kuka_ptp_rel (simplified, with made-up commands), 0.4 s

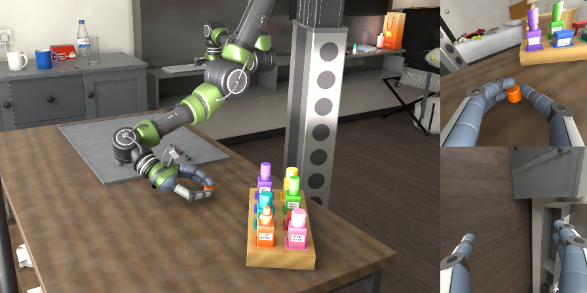R joints 66 -17 125 0 -108 0, 225 -540 79, 26 -58 -77, 31 -71 63, 126, tips 0 -75 146, 12 74 147, -12 74 147. L joints 28 22 50 -59 -98 -155, 315 518 28, -94 0 -34, 11 95 -28, 14, tips 0 19 145, 12 -7 145, -12 -17 146. Torso joints 635. Base. Camera 430 1628 574, -12 -92 -36, -99 12 2

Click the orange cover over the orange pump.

L: PTP_REL {A1 0.06, A2 0.81, A3 -2.64, A4 0.19, A5 1.00, A6 1.54}
L: GRIP(10.9)
